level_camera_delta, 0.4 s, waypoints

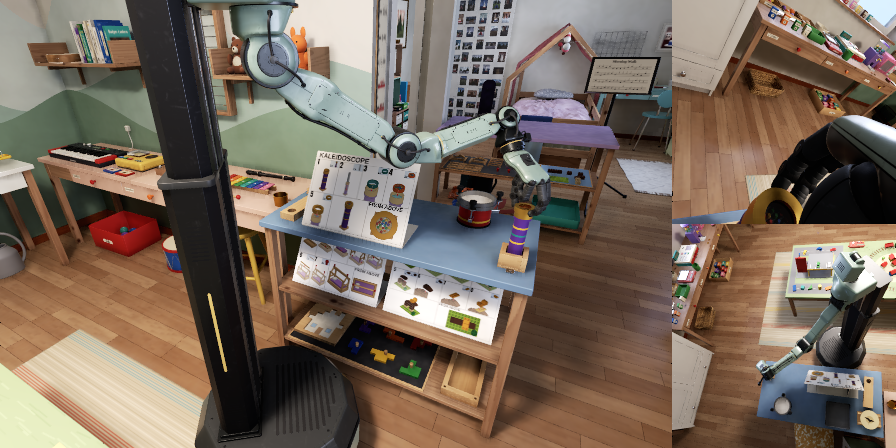R 555 461 988, 0 100 0, 38 0 -93, 50, tips 19 20 149, 31 89 150, 8 89 150, -13 51 67. Base. Camera 665, -1 46 89, 100 2 0

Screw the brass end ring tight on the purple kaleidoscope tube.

R500500500500498500498t500499500i500501500m500501500r500499501 B500500500
